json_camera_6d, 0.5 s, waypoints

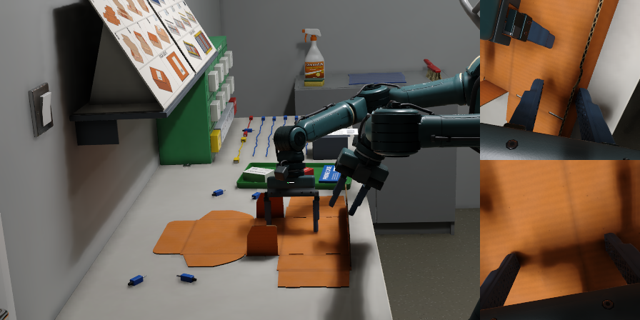R 124 158 1788, 3 100 3, -99 3 11, 99. L 234 103 1718, -39 87 30, 91 41 1, 38. Base. Camera 667, -6 -96 -28
{"right": {"position": [0.124, 0.158, 1.788], "rotation": [-0.105, 0.033, -0.994, -0.994, 0.025, 0.106], "gripper": 0.099}, "left": {"position": [0.234, 0.103, 1.718], "rotation": [0.111, -0.284, 0.952, 0.914, 0.406, 0.014], "gripper": 0.038}, "base": [0.000, 0.000, 0.000]}

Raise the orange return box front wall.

{"right": {"position": [0.128, 0.169, 1.791], "rotation": [-0.104, 0.038, -0.994, -0.994, 0.028, 0.105], "gripper": 0.100}, "left": {"position": [0.204, 0.128, 1.729], "rotation": [0.112, -0.281, 0.953, 0.760, 0.643, 0.100], "gripper": 0.016}, "base": [0.000, 0.000, 0.000]}
